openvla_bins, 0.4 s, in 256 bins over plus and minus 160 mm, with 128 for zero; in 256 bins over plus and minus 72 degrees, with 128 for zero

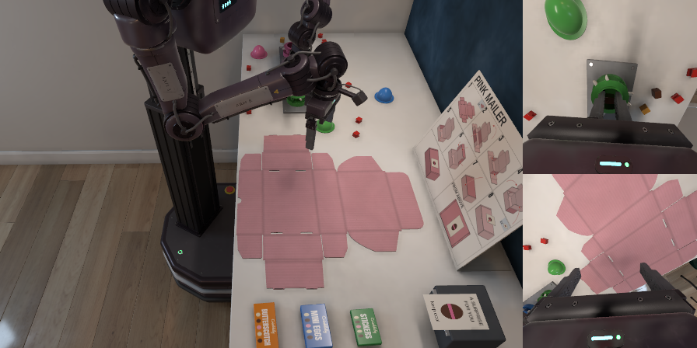R 152 -113 1047, 0 66 75, -49 65 -57, 110. L 124 -284 1373, 1 66 76, -100 1 0, 17. Base. Camera 1698, -1 -66 -75

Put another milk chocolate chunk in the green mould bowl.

128 128 128 128 128 128 255 128 128 128 128 128 128 47 128 128 128
